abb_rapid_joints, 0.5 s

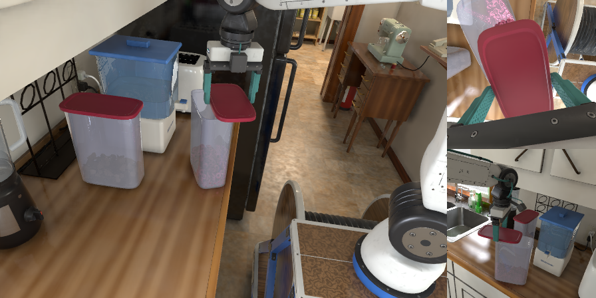R joints 109 0 102 0 77 -128, 84 -477 265, 0 -1 -100, -32 95 -1, 96. Camera 717 -443 567, -82 -5 -58, -12 99 9
MoveAbsJ [108.7,0.1,102.3,0.1,77.3,-127.6], vmax, fine, tool0;
g_MoveTo 95.5;

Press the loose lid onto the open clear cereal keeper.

MoveAbsJ [117.1,0.0,102.5,-0.3,77.1,-139.9], vmax, fine, tool0;
g_MoveTo 80.0;
